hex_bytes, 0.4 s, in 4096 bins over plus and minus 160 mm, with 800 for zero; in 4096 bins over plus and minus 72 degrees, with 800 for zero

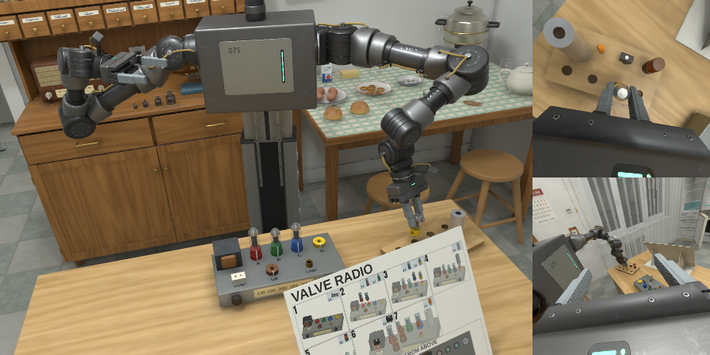R -325 389 1185, 96 7 -27, -27 2 -96, 110. L 358 815 1040, 25 91 -34, -80 -1 -60, 25. Base. Camera 912, -4 53 85, 100 7 0

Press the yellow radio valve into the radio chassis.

8008008008008008000007AE92976C74D7FD988DC0800800800
